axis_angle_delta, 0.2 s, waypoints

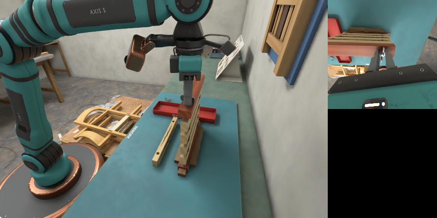R 801 75 1056, 0 0 -100, 29 -96 0, 17. Camera 889 -302 1270, -33 78 -54, 93 36 -4

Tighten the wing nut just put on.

position: 0.0 0.0 0.0; rotation: -0.03 0.06 1.00 1.0; gripper: 5.1
